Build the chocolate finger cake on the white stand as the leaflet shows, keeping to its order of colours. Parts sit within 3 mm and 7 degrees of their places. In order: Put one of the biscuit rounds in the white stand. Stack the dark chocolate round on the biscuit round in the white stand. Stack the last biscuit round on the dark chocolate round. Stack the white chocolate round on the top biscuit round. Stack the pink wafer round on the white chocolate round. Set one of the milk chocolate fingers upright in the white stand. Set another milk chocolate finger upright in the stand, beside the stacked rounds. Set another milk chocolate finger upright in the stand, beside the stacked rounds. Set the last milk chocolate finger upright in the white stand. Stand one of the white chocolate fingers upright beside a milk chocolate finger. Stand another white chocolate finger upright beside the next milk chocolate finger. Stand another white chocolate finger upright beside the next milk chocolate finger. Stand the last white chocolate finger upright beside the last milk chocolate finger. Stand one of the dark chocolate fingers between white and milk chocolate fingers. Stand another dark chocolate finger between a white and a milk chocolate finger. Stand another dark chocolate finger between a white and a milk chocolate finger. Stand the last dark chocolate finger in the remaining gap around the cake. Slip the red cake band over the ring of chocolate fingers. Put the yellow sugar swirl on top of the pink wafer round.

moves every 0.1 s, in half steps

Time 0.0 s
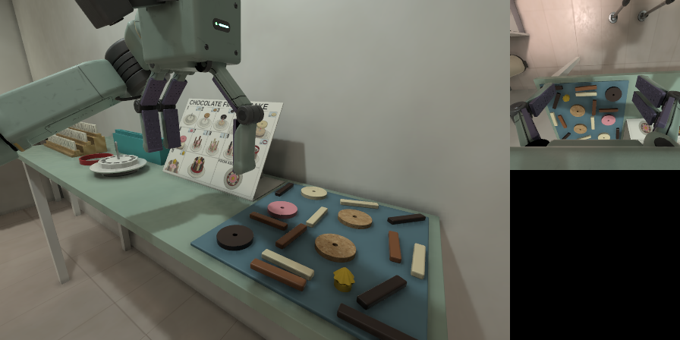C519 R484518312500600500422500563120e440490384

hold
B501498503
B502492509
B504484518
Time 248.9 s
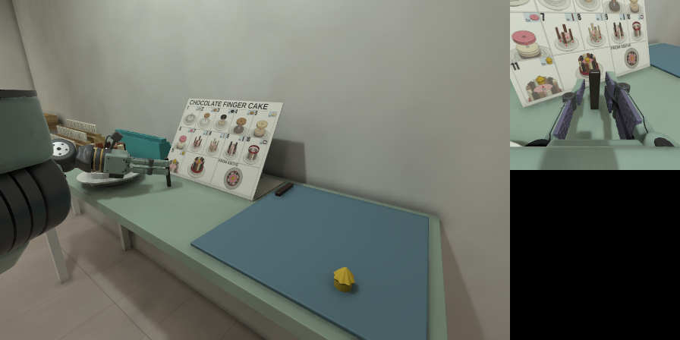C519 R428556426587524543544500410034e370590323

R502492500482500534500
R504488502476502550500
R504488502472506558500
R506490504472518564500
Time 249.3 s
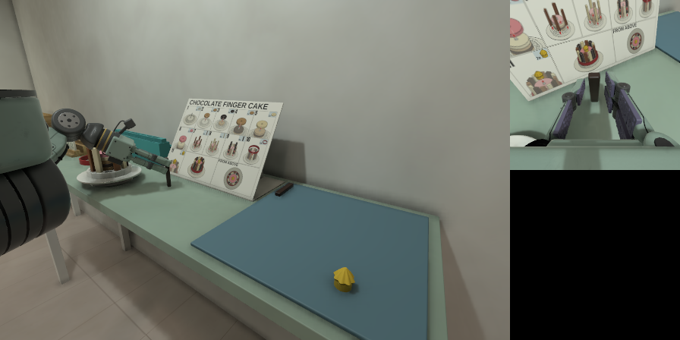C519 R429554426575556535542500409034e358568333

R506490506474534566500
R508490508480554570500
R508488508488568572500
R510490504496576570500
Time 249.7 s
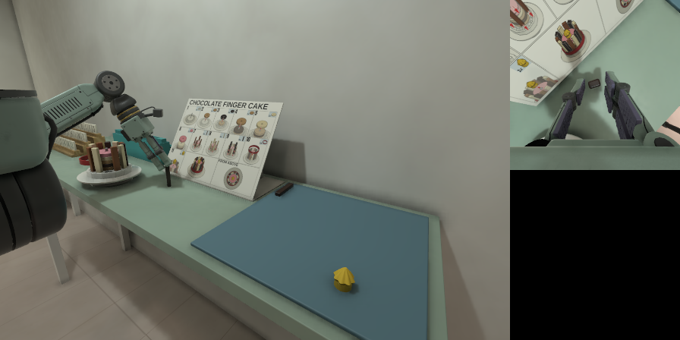C519 R431552427544590505508501400034e360537356

R512492502506582568500e556356570
R508496502512582556500e540350528
R504496500514582540500e528374504
R502498498512580520500e516428496
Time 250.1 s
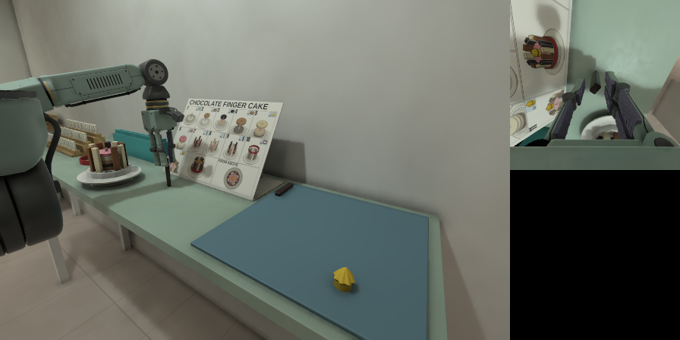C519 R432551428504600498451500413034e369509365

R502500498506580508500
R498502500502570502500
R500500502500558500500
R500500500500536500500
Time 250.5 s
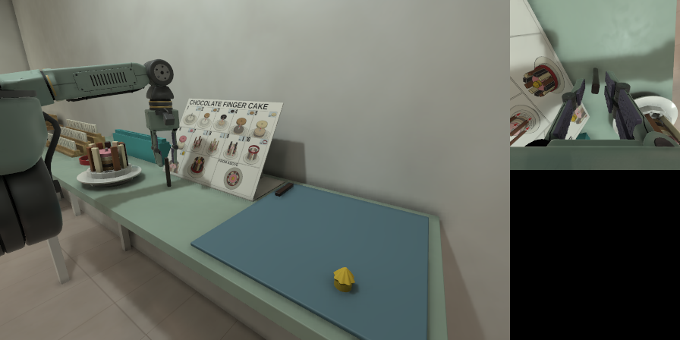C519 R432551428500600500415500448034e370506365

R500500500500518500500
hold
R500500500500502500500
hold
hold
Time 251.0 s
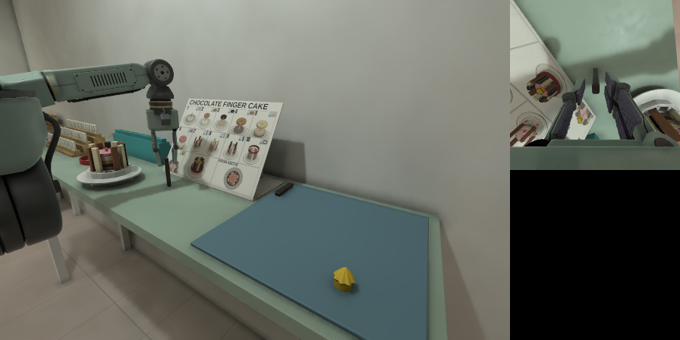C519 R432551428500600500410500456034e370507365

R498500500
R496502500500498500476
hold
hold
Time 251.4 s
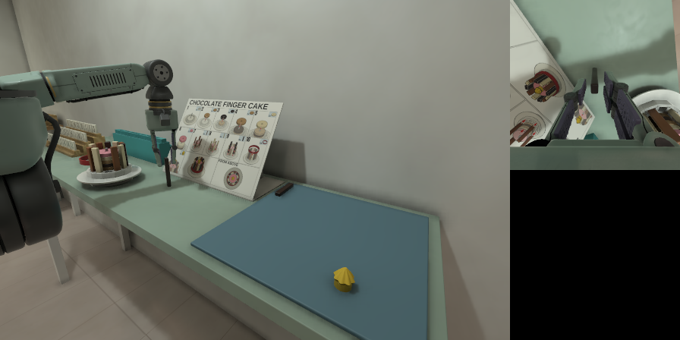C519 R432551428500600500411500455026e370507364

hold
hold
hold
R498498500500500500497
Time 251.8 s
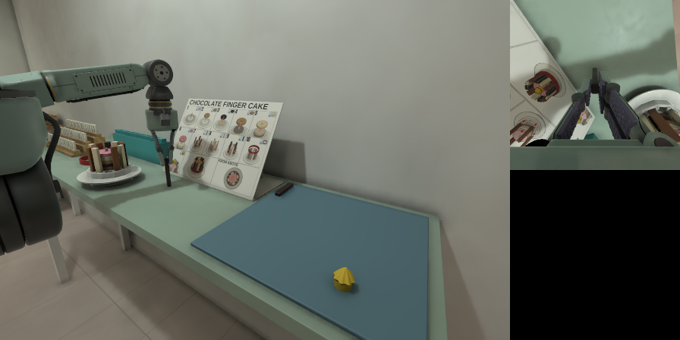C519 R432551428500600500411500455012e370507364

R492488498
R480472496500500500497
R450444488e480464464
R420424481e472440440
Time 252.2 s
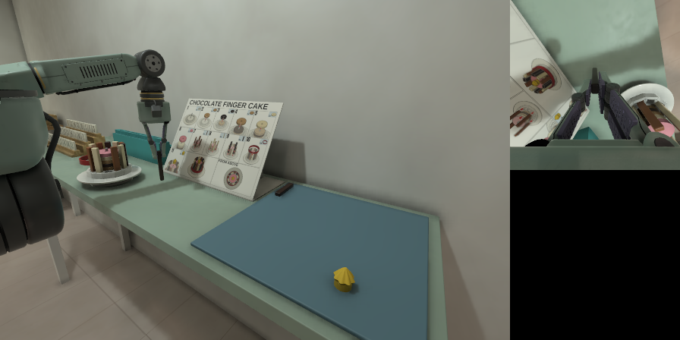C519 R425543426500600500411500455012e368504361

R394430475e462450426
R386456473500502500500
R378480473
R378494473
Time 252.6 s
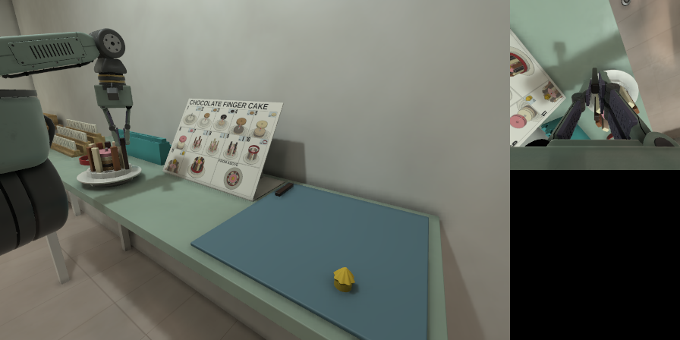C519 R404535421500600501410500455012e359498346

R380500473
R380502477e476486436
R378504495e488478452
R384500519
